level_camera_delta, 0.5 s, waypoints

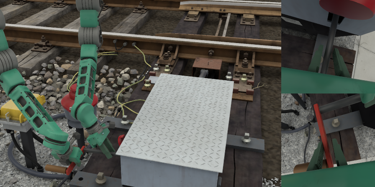R -289 995 1226, 16 87 46, 96 -2 -28, 27. L -136 991 1281, 49 86 -15, -28 -1 -96, 30. Base. Camera 1305, 0 47 88, 100 1 0

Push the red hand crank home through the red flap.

R497500501500500500520 L499499501500500500516
